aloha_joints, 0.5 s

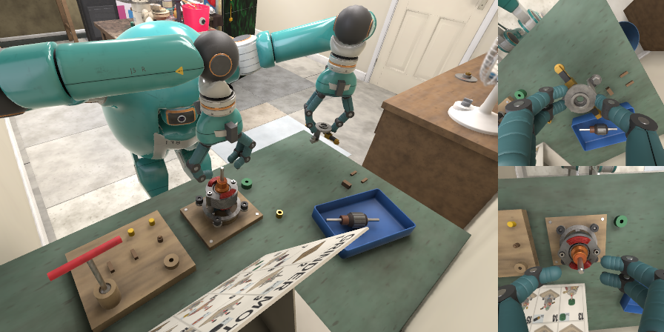R joints 140 57 -80 102 114 -90 -20, 475 -54 143, 0 5 -100, -10 99 5, 46, tips 0 -32 130, 12 31 130, -12 31 130. L joints 132 86 -73 111 -67 101 113, 462 247 158, 0 -1 -100, 57 82 -1, 35, tips 0 26 145, 12 -25 146, -12 -27 146. Torso joints 315. Base. Camera 854 -263 526, -62 45 -65, 54 84 7
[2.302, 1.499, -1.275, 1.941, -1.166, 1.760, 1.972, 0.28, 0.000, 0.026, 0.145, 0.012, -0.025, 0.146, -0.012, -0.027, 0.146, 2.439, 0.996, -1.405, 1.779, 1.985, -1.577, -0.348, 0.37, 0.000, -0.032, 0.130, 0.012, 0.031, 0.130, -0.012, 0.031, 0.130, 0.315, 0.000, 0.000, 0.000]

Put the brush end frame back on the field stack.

[2.359, 1.270, -1.263, 1.860, -1.154, 1.769, 2.137, 0.16, 0.000, 0.014, 0.142, 0.012, -0.018, 0.144, -0.012, -0.017, 0.144, 2.486, 1.132, -1.385, 1.692, 2.025, -1.715, -0.502, 0.37, 0.000, -0.032, 0.130, 0.012, 0.032, 0.130, -0.012, 0.031, 0.130, 0.315, 0.000, 0.000, 0.000]
